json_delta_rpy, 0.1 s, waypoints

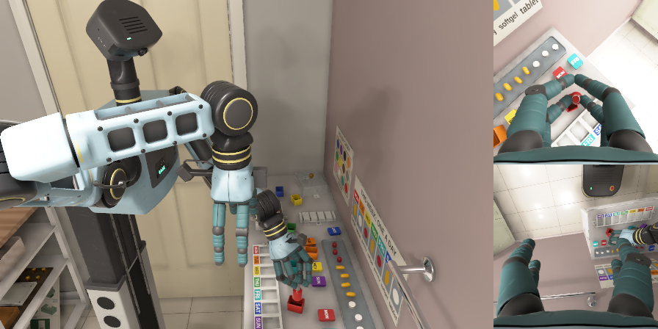R 364 -306 455, 0 0 -100, 0 100 0, 112, tips 19 -66 131, 19 66 131, -19 66 131, -19 -66 131. L 477 -105 137, 46 -34 -82, -60 -80 0, 0, tips 18 4 131, 19 -8 131, -19 -12 131, -19 13 131. Base. Camera 467 -770 831, -15 87 -46, 99 14 -5

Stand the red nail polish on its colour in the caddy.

{"right": {"position": {"x": -0.1, "y": 1.1, "z": 0.4}, "rotation": {"roll": -0.2, "pitch": -0.1, "yaw": 0.0}}, "left": {"position": {"x": -33.8, "y": 90.9, "z": -0.4}, "rotation": {"roll": 0.2, "pitch": 0.0, "yaw": -0.3}, "thumb": {"thumb_x": 0.0, "thumb_y": -2.2, "thumb_z": -1.0}, "index": {"index_x": 0.0, "index_y": 4.5, "index_z": -1.8}, "middle": {"middle_x": 0.0, "middle_y": 6.1, "middle_z": -2.1}, "ring": {"ring_x": 0.0, "ring_y": -6.2, "ring_z": -2.1}}, "base": {"forward": 0.0, "left": 0.8, "turn_left": 0.0}}
